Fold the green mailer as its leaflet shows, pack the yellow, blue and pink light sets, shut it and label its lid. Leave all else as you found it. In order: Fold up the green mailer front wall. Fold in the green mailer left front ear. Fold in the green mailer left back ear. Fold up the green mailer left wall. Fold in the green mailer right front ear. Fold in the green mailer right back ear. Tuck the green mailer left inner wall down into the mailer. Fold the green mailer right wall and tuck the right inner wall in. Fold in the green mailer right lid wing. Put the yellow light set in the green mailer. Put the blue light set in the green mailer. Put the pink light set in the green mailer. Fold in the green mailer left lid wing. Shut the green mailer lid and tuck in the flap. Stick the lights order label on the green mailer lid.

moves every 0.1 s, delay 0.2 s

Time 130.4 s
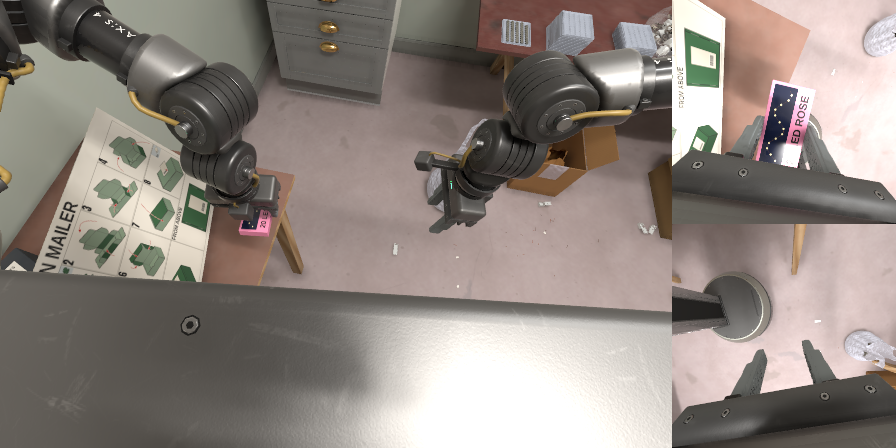C566 R547642318482598501506500600050e616553316 L462642321500599514600500494054e415544338

hold
B498500502
B490500509
B479500519
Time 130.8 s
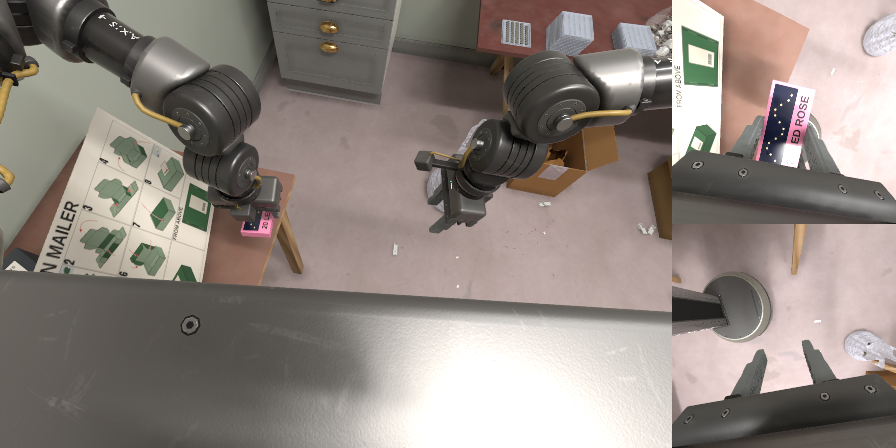C566 R547641318482598501506500600050e616553316 L462642321501599514600500494054e416544338

B469499530
B459499539
R497498497 L497498496 B451498545
B444497551
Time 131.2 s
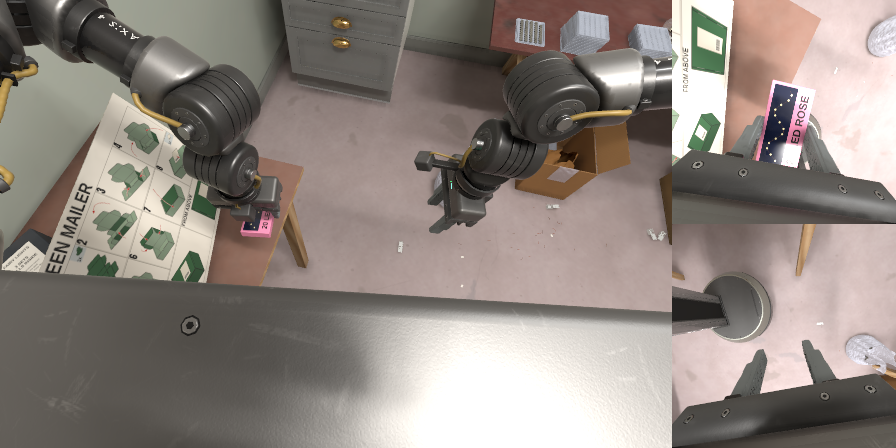C566 R547642318482598501506501600050e616553314 L462642320501599514600500494054e415544337

B439497558
B435496560
B434496561
B433496561
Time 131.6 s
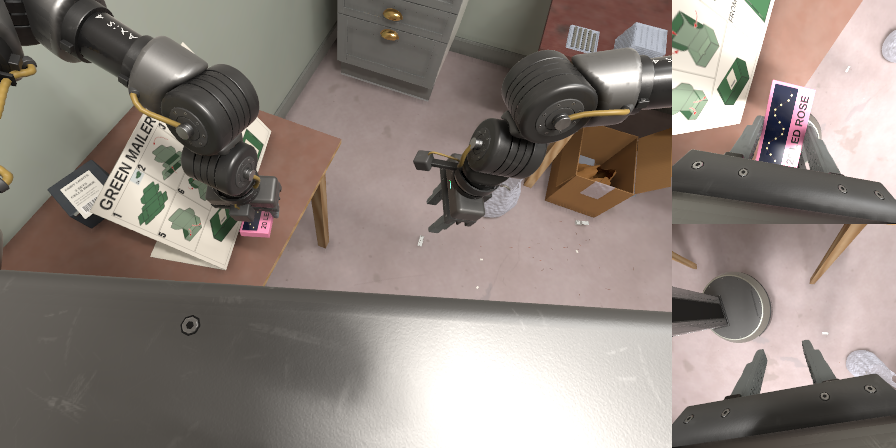C566 R547642318482598501506500600050e616553315 L462642320501599514600500494054e415544337

B435497558
B439497556
B443497553
B451498546
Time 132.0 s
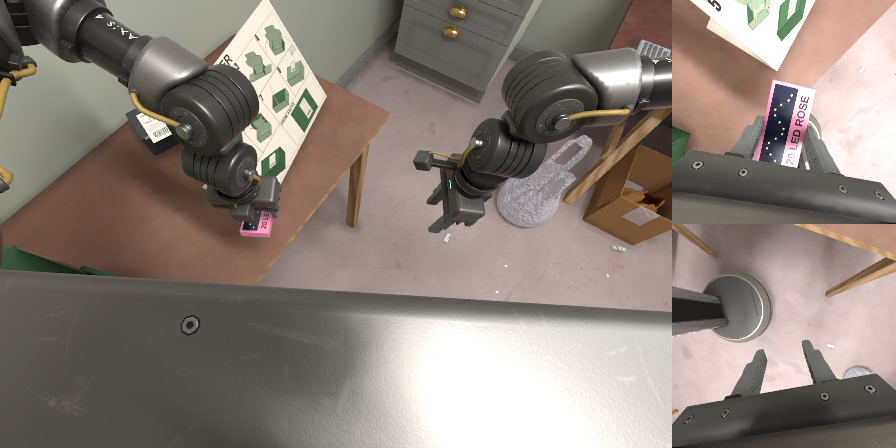C566 R547641319483598501506500600050e617553317 L462642321501599515600500493054e416544339

B460498536
B470499528
L502501503 B479499519
R502501502 B490499508
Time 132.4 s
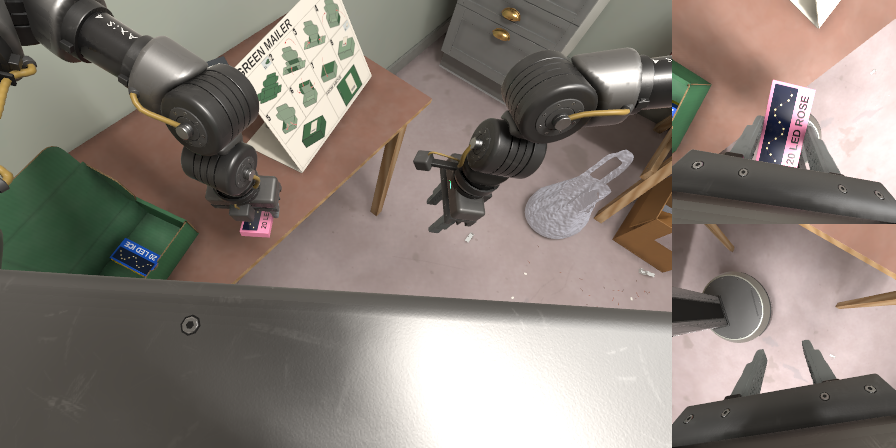C566 R547641319483598501506500600050e617553317 L462641321501599515600500493054e416544339

R502501501 L502501502 B498499506
B504499511
B507500523
B508500534
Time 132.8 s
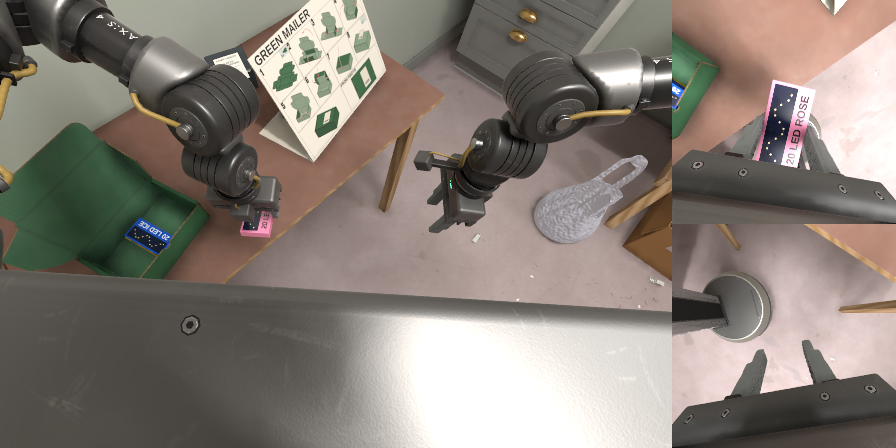C566 R547641318482598501506500600050e616553317 L462642321501599515600500493054e416544339

B510500543
R498499500 B513500550
R499500501 L499500500 B516500559
B517501565
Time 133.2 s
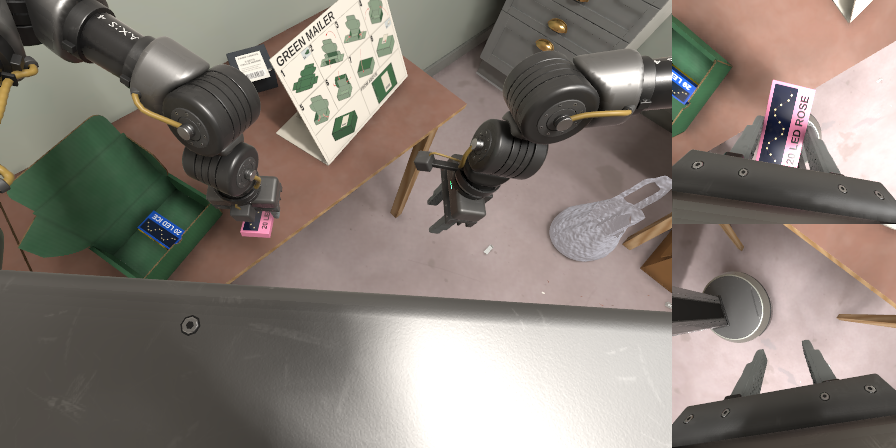C566 R547642318482598501506500600050e616553316 L462642321501599514600500494054e416544338

L499500501 B519501572
L498500500 B520501575
R498499499 B521501579
B521501583
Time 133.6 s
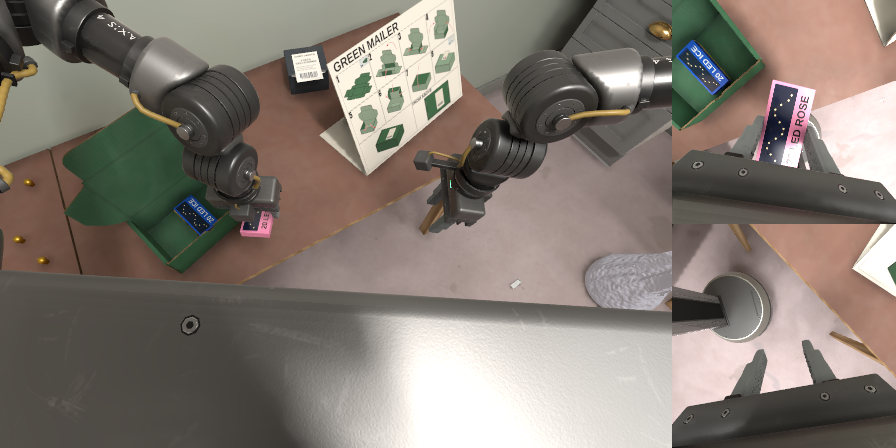C566 R547642318482598501506500600050e616553316 L462642321501599514600500494054e415544338

B522502584
B522502585
B522502583
B521502579
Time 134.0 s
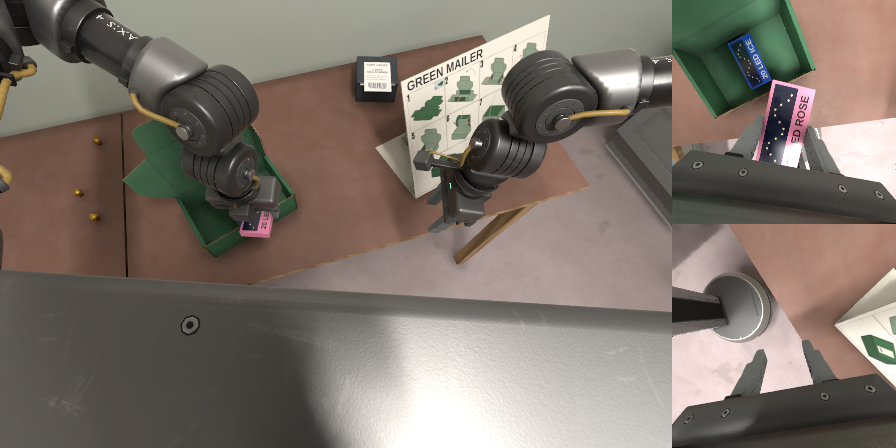C566 R547642318482598501506500600050e616553316 L462642321501599514600500494054e415544338

B519501573
B518501568
B517501563
B515501554
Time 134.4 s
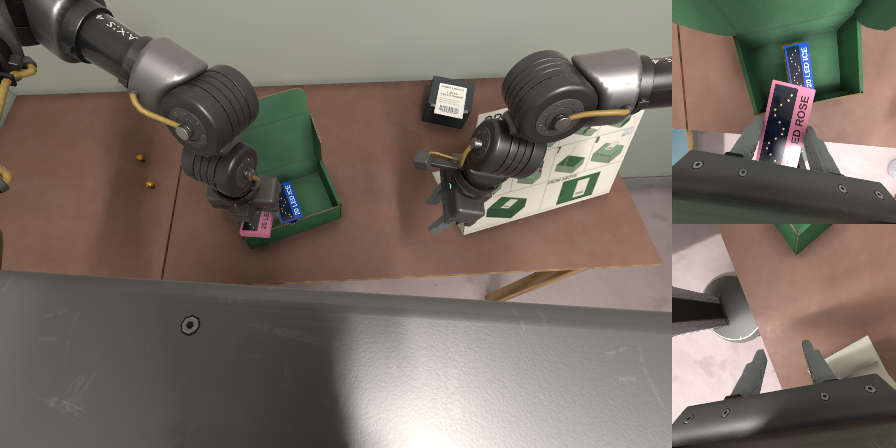C566 R547642318482598501506500600050e616553315 L462642320501599514600500493054e416544337

B512501545
R501500499 B510501536
L501499499 B507501526
B504500516
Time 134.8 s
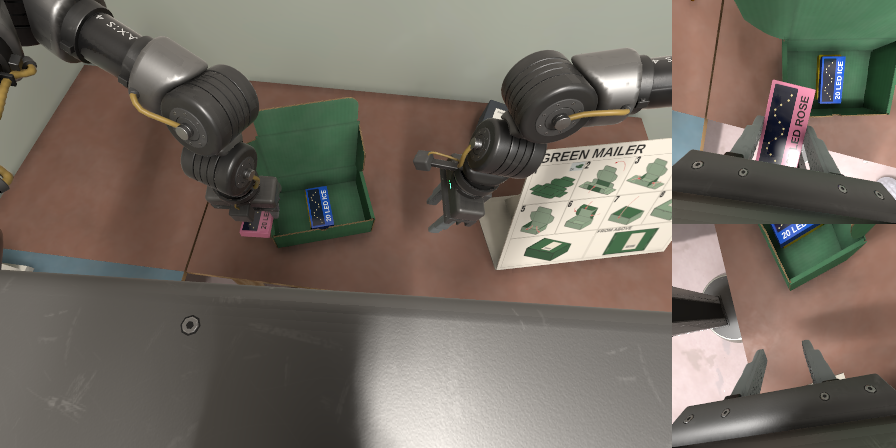C566 R547642318483598501506500600050e616553316 L462642320501599514600500493054e416544338

R502500499 L502499499
hold
hold
hold
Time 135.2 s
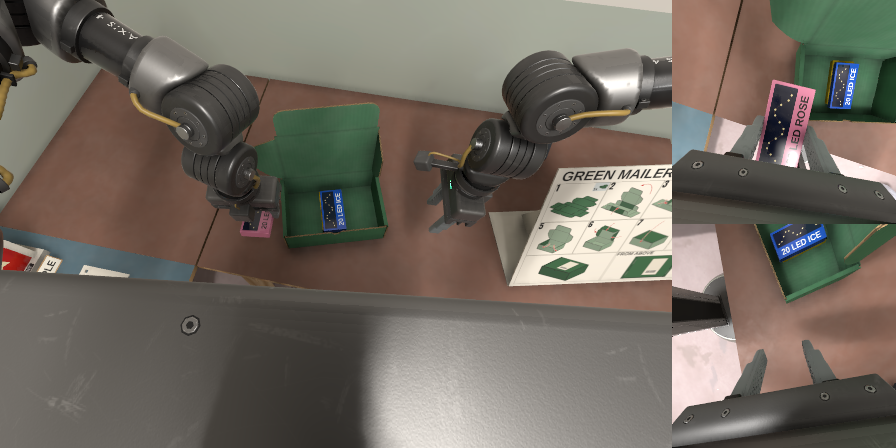C566 R547642318483598501506500600050e617553316 L462642321501599514600500493054e416544338

hold
hold
L500488500
L503478501
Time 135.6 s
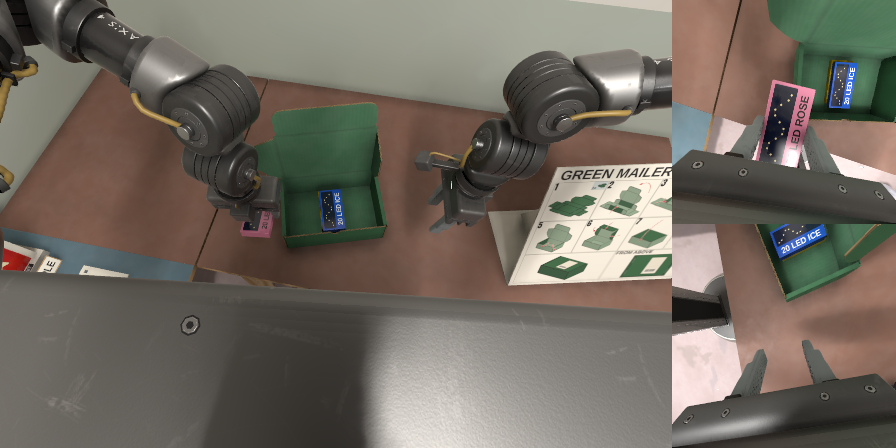C566 R547642318482598501506500600050e616553316 L462642321501599514600500493054e416544338

L515480507502498500500
L527493514503496500500
L537511520505494500500
L541526522505494500500
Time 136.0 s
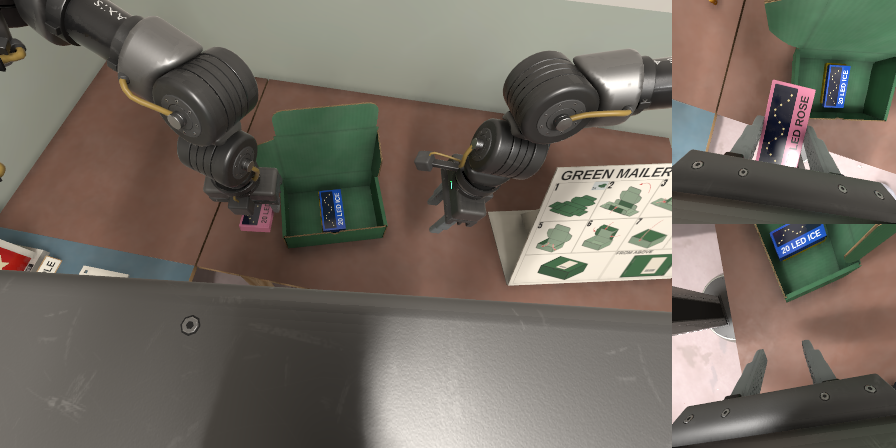C566 R547642318482598501506500600050e617553316 L464636322501599515600500494054e418539338

L543535523505494500500
L542536522506494500500e547529499
L540536521506494500500
L538536520506494500500
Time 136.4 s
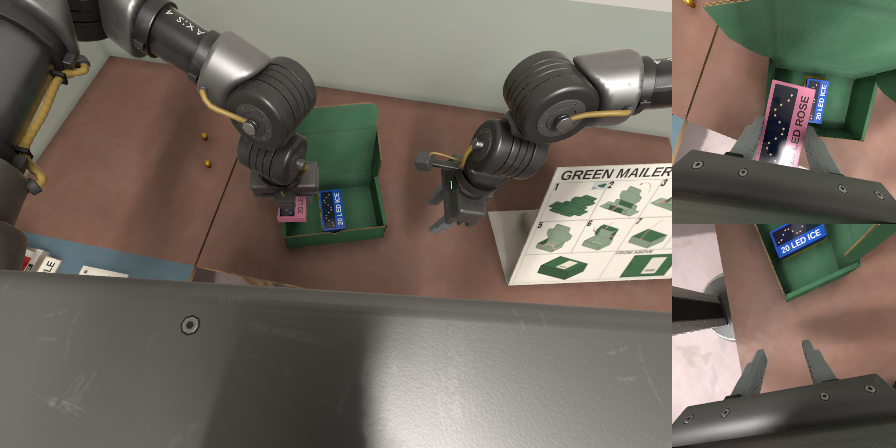C566 R547642318482598501506500600050e616553316 L480644330499598521600500503054e434546340

L529539517504495500500
L517540512
L506537508502499499500
L500532505
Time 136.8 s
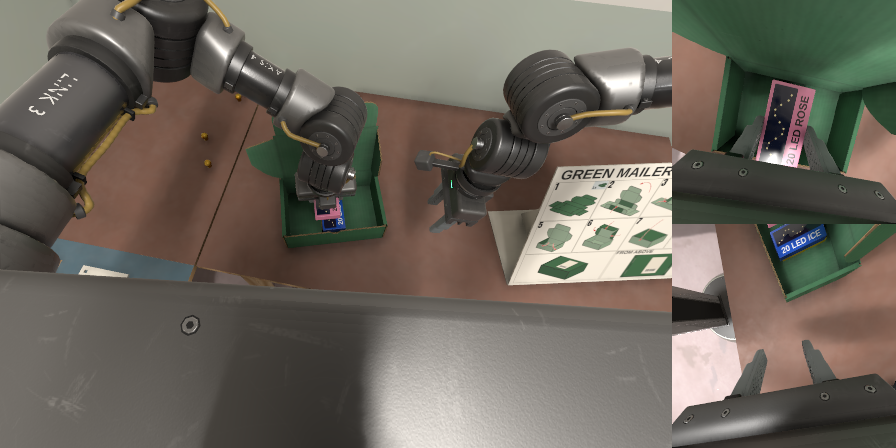C566 R547641318482598501506500600050e616553316 L495658338496596528599500511054e450558338

L499525502
L499519500500500500517
L500511500
hold
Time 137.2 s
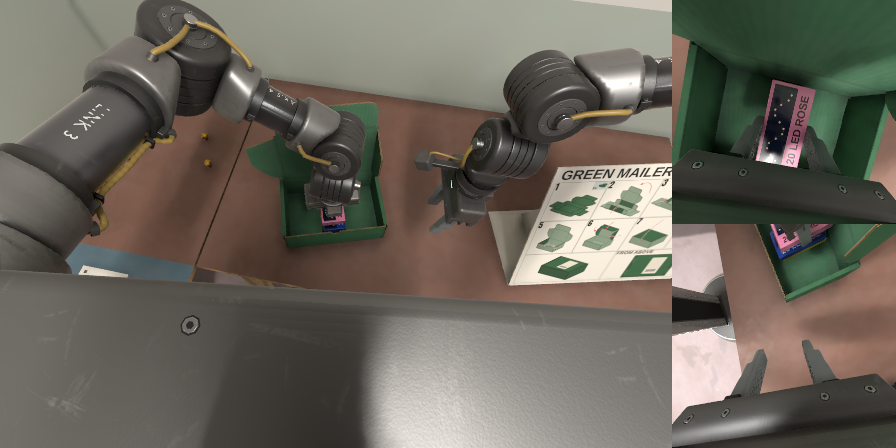C566 R547641318483598501506500600050e617553316 L497672340497596529599500512054e452569336

hold
hold
hold
hold
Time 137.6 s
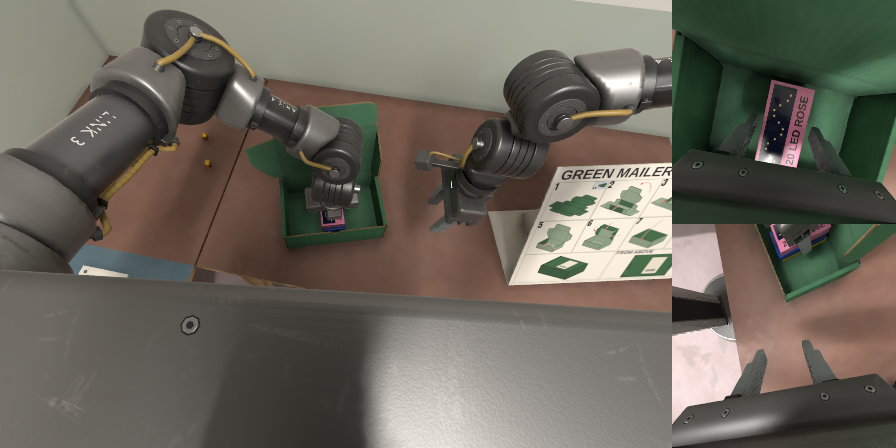C566 R547641318482598501506500600050e616553316 L496675340497596529599500512071e452571335

hold
L499500499
hold
hold
hold
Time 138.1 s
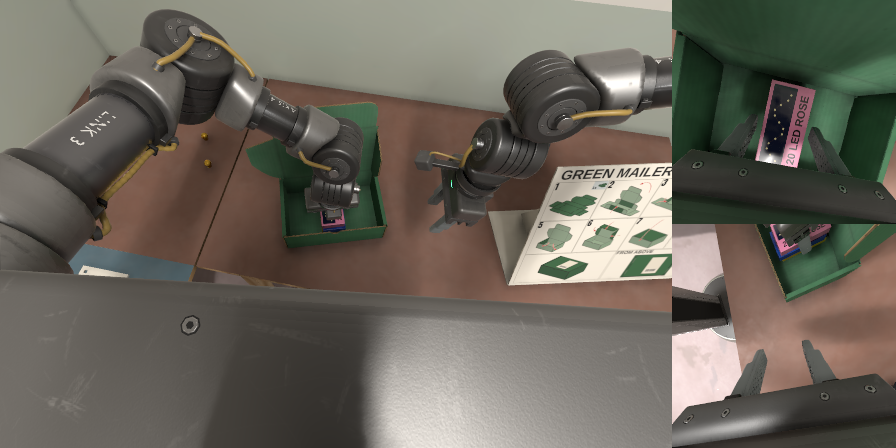C566 R547641318482598501506500600050e616553316 L496674340497596529599500512071e452571335

R489507501500498504500 L500486498
R476514503500496509495 L500470497e499476506
R462522504499494514500 L496453496500499500500e496461509
R454526505499493518491 L488445495499498500500
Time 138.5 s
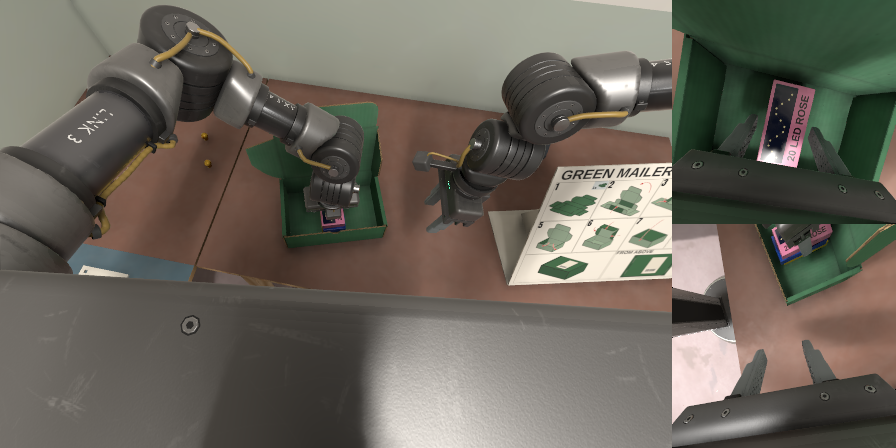C566 R544643319479598501505500600050e616554316 L496671340497596529599500512071e452570335

R448529505500492520500 L475445496497495500500
R448529505500493520494 L462450498496493500497e464455507
R453532504500494517500 L453453499495491499500e454452504
R461534504500495513493 L451455500494490499500
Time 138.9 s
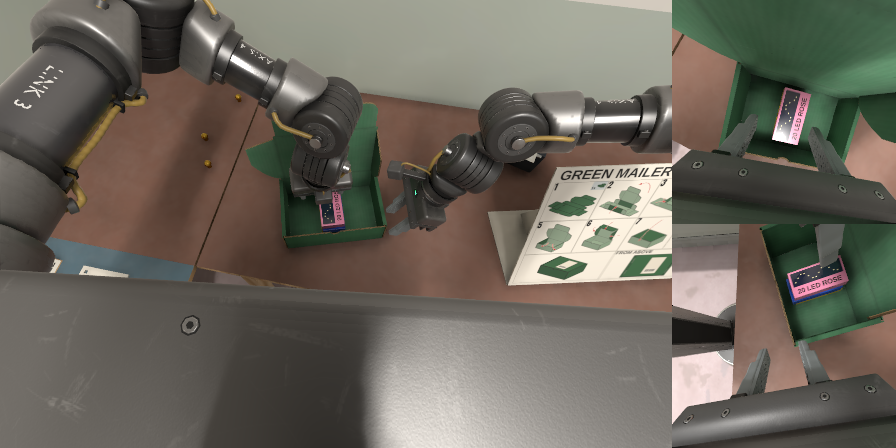C566 R525654321456590496494501600035e614569314 L489650338496596527599500516071e446554339

R473536502501497508500 L449460503492486498500
R484533501501499503492e484523497 L447466508491482497500
R493531500e488517497 L444477515488476494500
R497525501500501500489e492513497 L446489522486471491497
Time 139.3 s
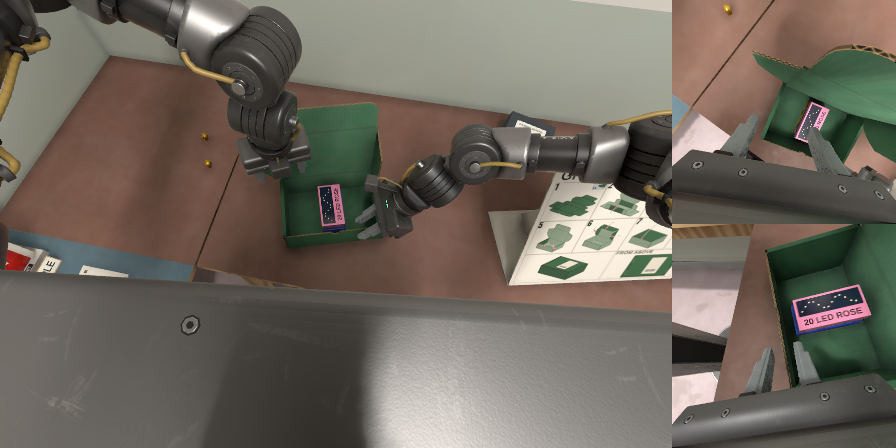C566 R512668322443582493488500599022e607584312 L470633339495598518595499532068e426536339

R500516500 L454503528486465487500
R500505501500500500492 L466513531487461484500
L479521532488459482500
L489526532490460481500
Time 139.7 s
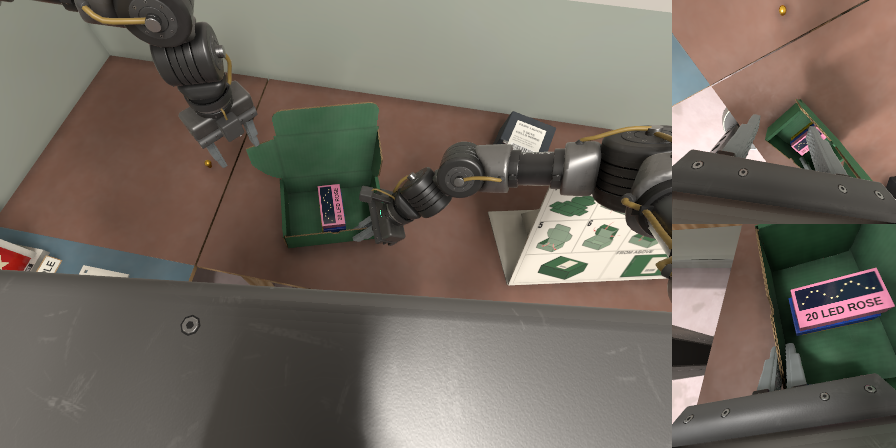C566 R511676322443582493489500599003e603590311 L450630349506600499572496570065e397534331

L495529533492459480500e474537483
L500531532493460479497e478540483
R500500500 L509531527495466478500e484542485
L517530520496473478500
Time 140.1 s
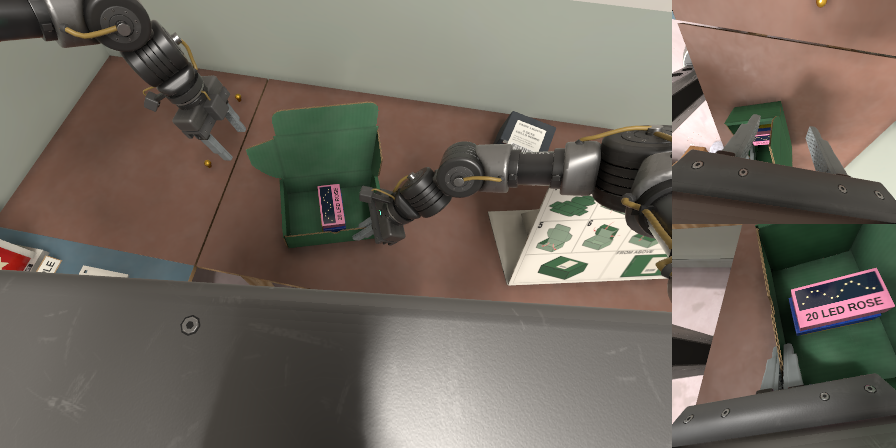C566 R511676322443582493488500599003e603590311 L445640362535594496521496598062e382548324

L523524503499484480500
L525515485501494484500
L524507471502499486500
L522502467502500487500
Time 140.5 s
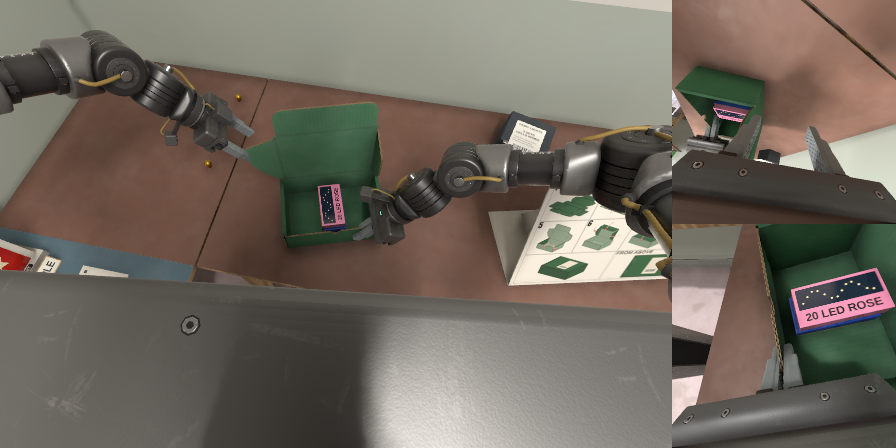C566 R511676322443582493488500599003e603590311 L451651367559580507488500599062e377564318

L529501470502501486500
L536499480502501486500
L542499492502500485500
L542499503502500486485e517522505
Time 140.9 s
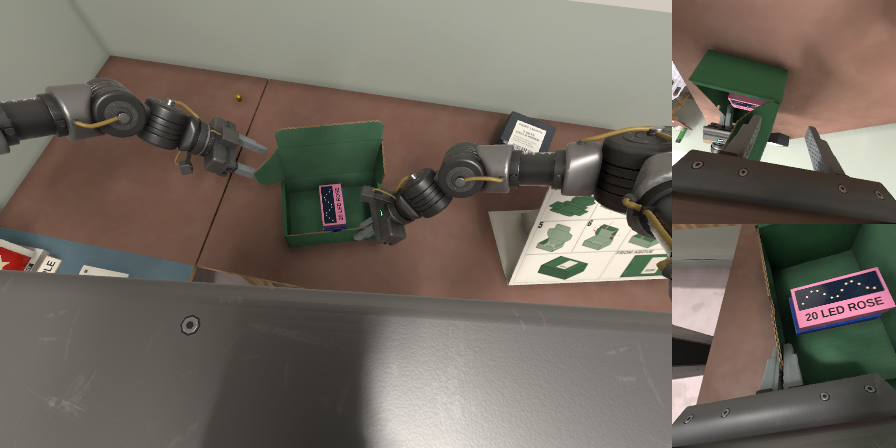C566 R511676322443582493489500599003e604590311 L461652356573568508488500599062e372573311

L534500506501500489500e517516507
L524499505501500493460
L513500502501500497460
L507499500501500499461
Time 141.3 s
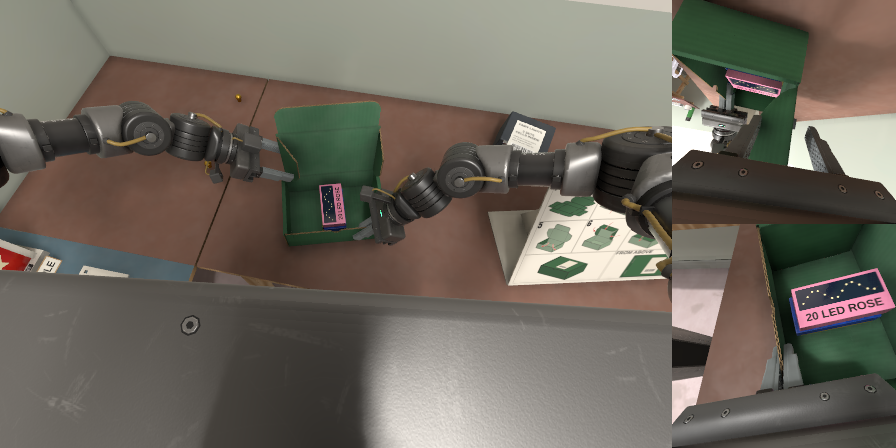C566 R511677322443582494490500599003e603590311 L475652356583555509489500599054e376581311

L503500500
hold
hold
hold
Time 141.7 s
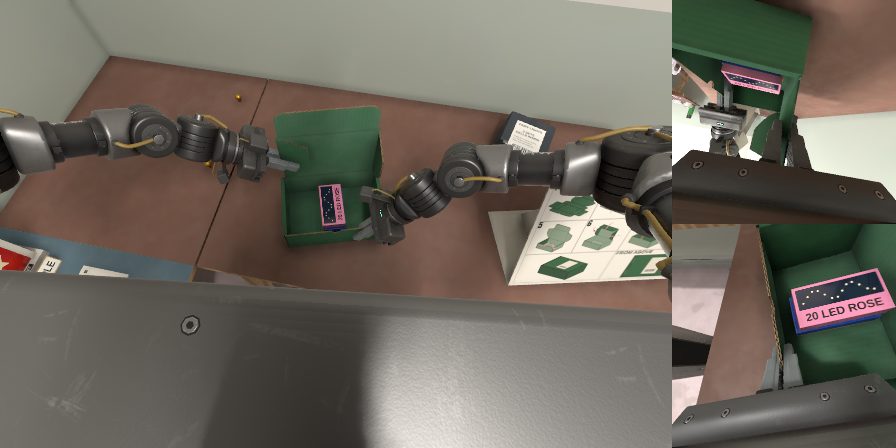C566 R511677322444582493489500599003e603590311 L477652356584553509489500599008e378583312

hold
hold
hold
hold
hold
L501500500500499500522
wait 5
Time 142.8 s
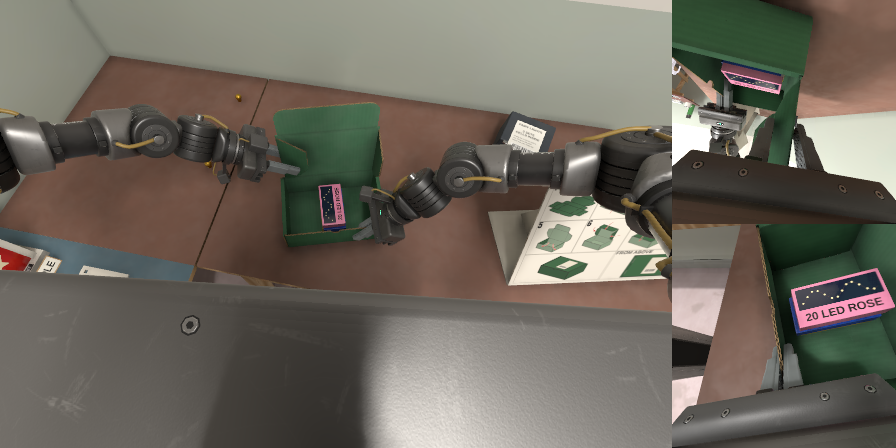C566 R511677322443582494489500599003e603590311 L478652356584553510489500599030e378583312

L496498499499500502514
L488494497499500505500
L476486495499501512505
L462477493498501520500
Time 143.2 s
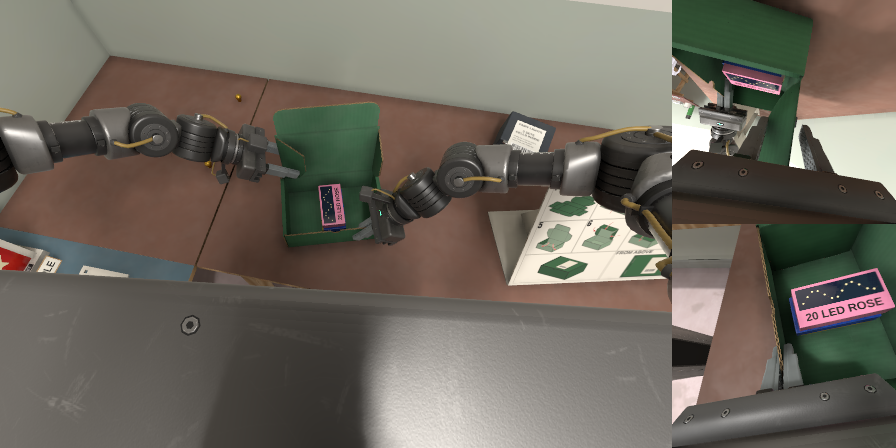C566 R511677322443582493489500599003e603590311 L477652356583555509489500599044e378582312

R500500499500500501523 L459464494498502526500
L467453497499505527500
R502493500 L481444503500509525500e513438524
R506479502 L492439507501511523500e524437527
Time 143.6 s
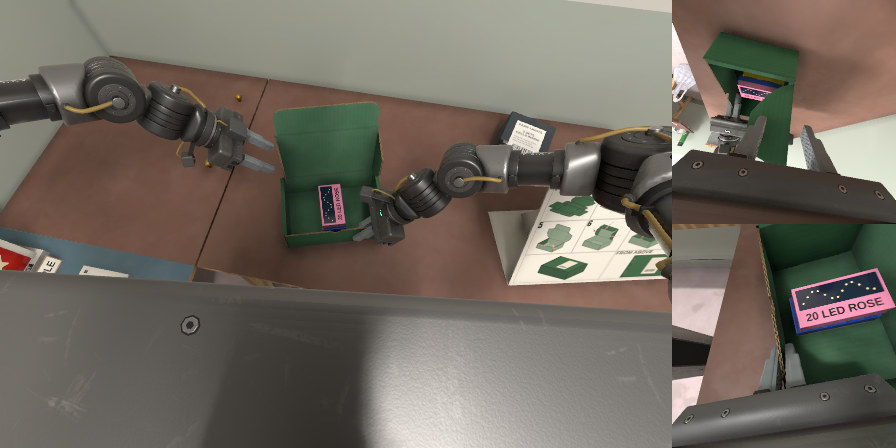C566 R511677322443582493489500599014e604590311 L463641354565575507491499600049e372568313

R512466506500500500504 L503437510502512522505e536437530
R520459511500500501500 L511440511502513521500e549441530
R526465518500500503506 L525453513501512521513e564447532
R531482526499500504500 L543472516501509520500e583458533
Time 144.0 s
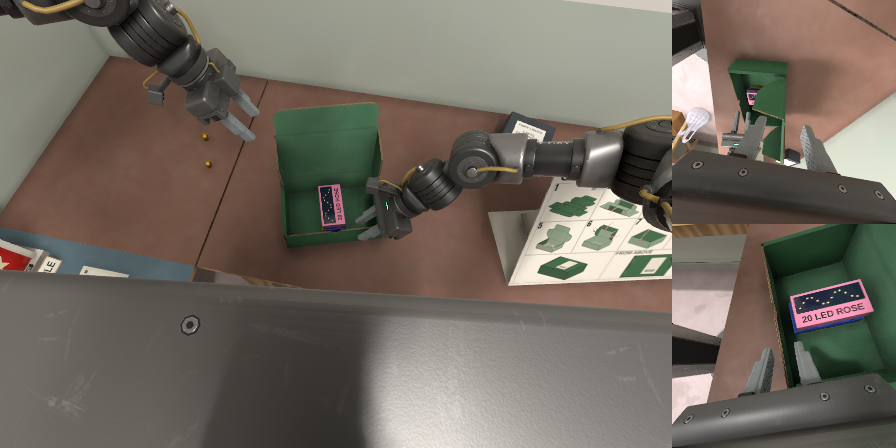C566 R514668323443582494489500599030e607586312 L460617357540592502506496600049e379544322

R526499525499500504500 L557488518501507519509e596463528
R514511515 L561496519501505517500e602467518
R503516504 L553498516501504515504e594478508
R497516499 L542498511501504511500e579485500
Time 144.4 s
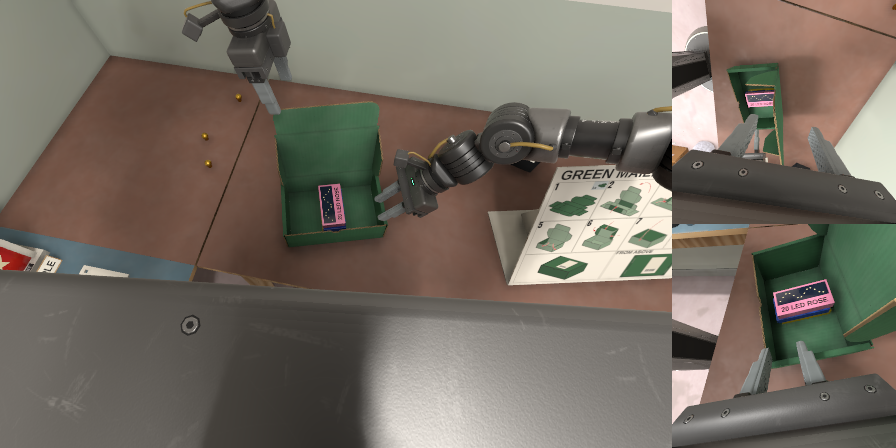C566 R524661332439579493489500599036e615578310 L478607363514599499520498598071e410526334

R497512498 L526499506501503507500e554490496
L511499504e526493496
hold
L498502504
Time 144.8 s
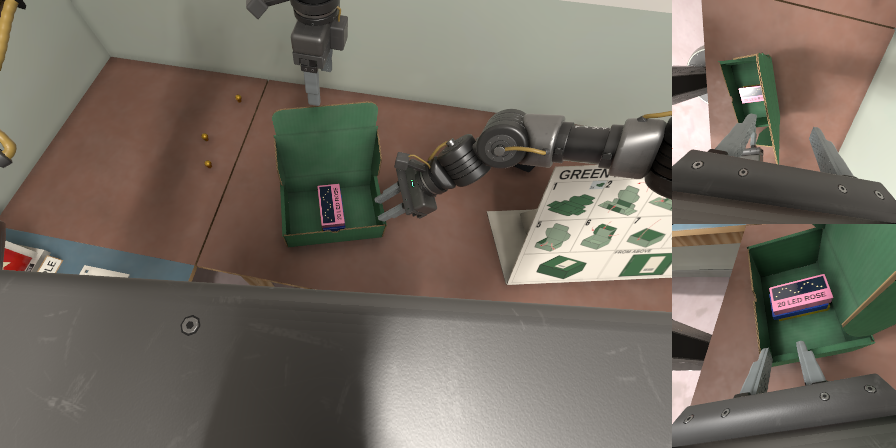C566 R524664334438578494489499599036e614580311 L493606368500600500524500597075e442518337

L499501503
L500502502
L499508506
L498515511
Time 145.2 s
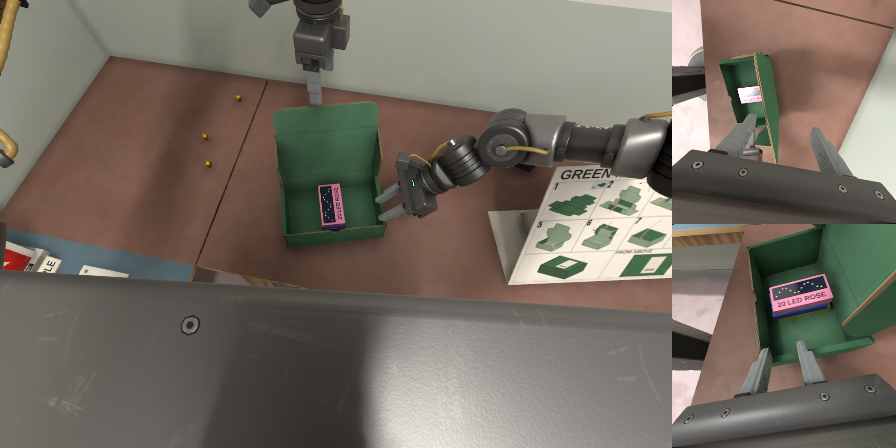C566 R524664334438578493489500599036e615580310 L493606368500600500524500597075e444518336

L498516511
L499513507
L499510504
L500508502
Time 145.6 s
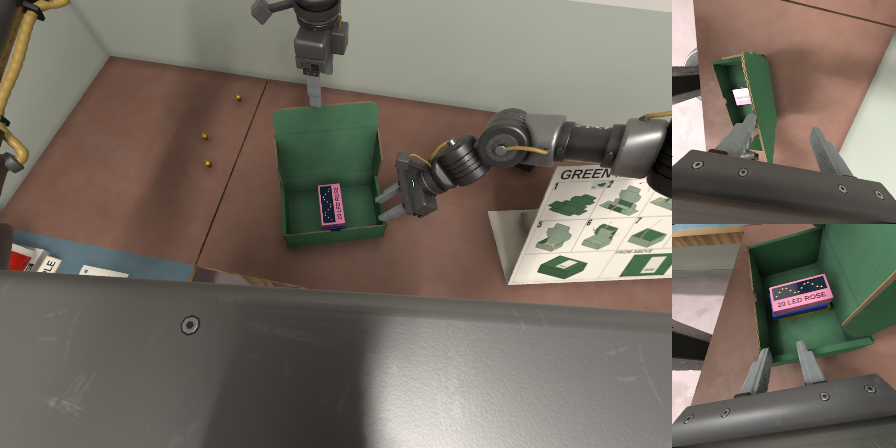C566 R524664333438578493489500599036e615580310 L493611371500600500524500597075e445521337

L499508501
L499508501
L500508497
L500507492
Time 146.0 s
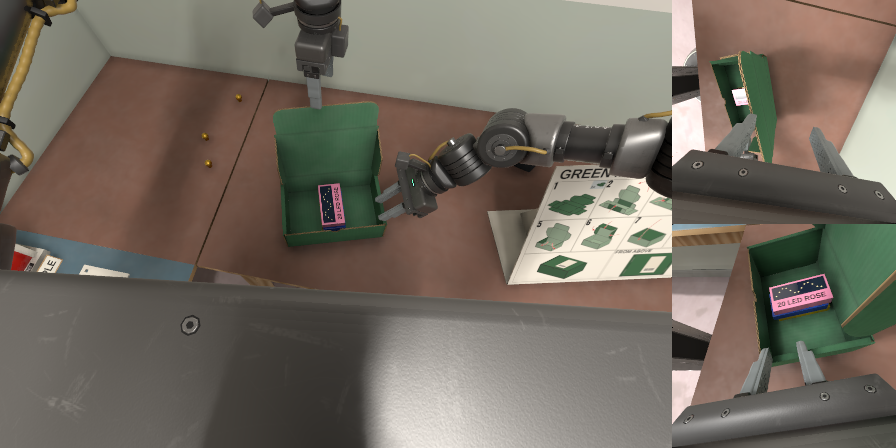C566 R524664334438578493489500599036e614580311 L493612371500600500524500597075e445523338

L501508487
L501509486500500500500
L501510484
L501511484500500500500
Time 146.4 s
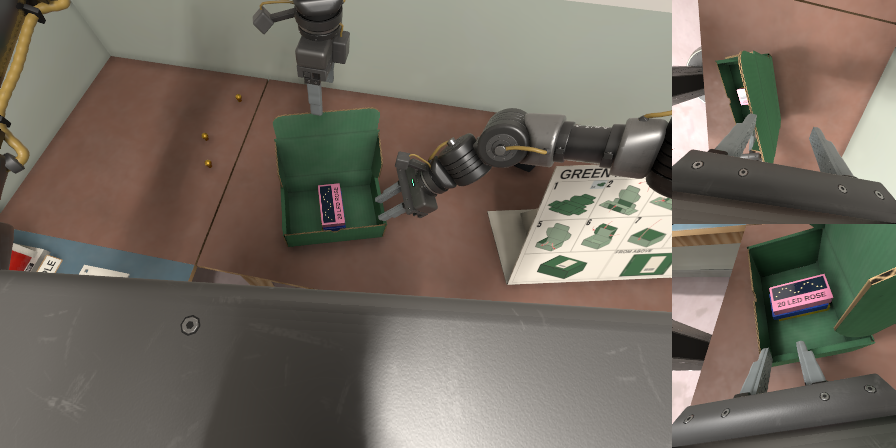C566 R524664334438578493489500599036e614580311 L493612367500600499524501597075e444522338

L501513484500500500500
L501514485500500500500
L501516485500499500500
L501517485500498500500e497507502
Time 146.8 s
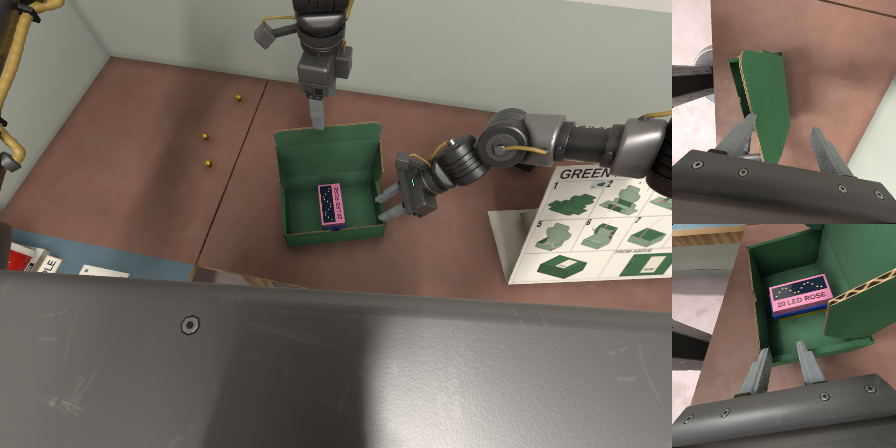C566 R524664334438578494489499599036e614580311 L494613359500600497524503597075e442523338

L500520485499496499500e493510503
L499523485499494498500e489515504
L498525485498491497500e488518504
L497525485498489497500e485520504
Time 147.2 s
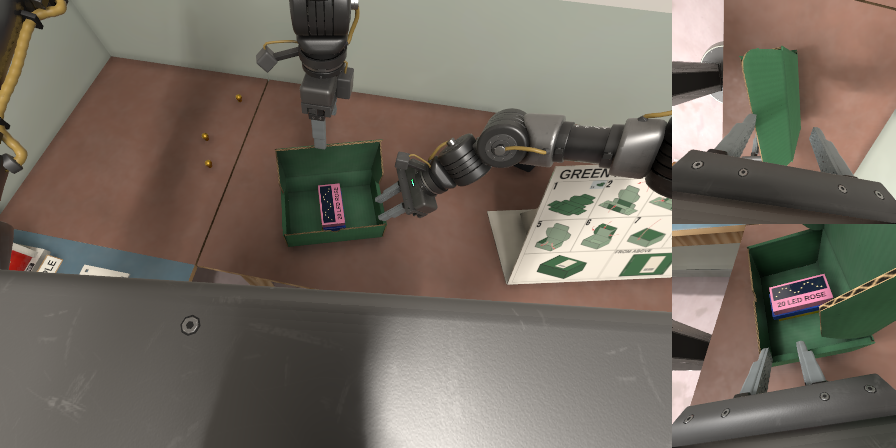C566 R524664334438578493489499599036e614580311 L495618351501600493520507598075e440525339

L497526486497488496500
L496527488497487495507
L495529491497486495500
L495530495497487495500
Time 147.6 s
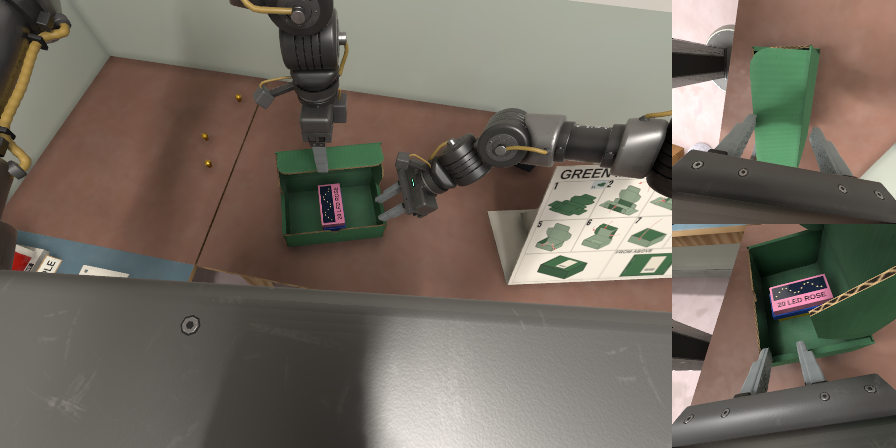C566 R524664334438578493489500599036e614580311 L494627344507599489506510599075e435533340

L496531497497490496500
L497531498497494497489
L498529496499497499500
L499525494502499500500
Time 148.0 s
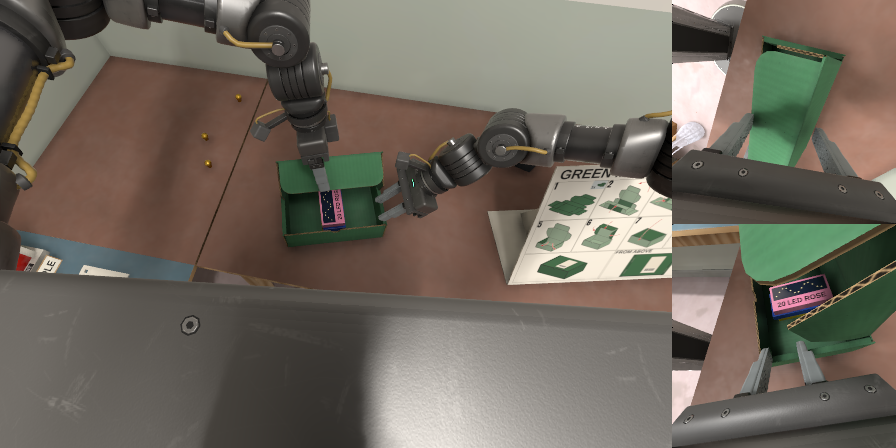C566 R524664334438578493489500599036e615580310 L493638342515598486490515598082e428544341

L500517496
hold
hold
hold
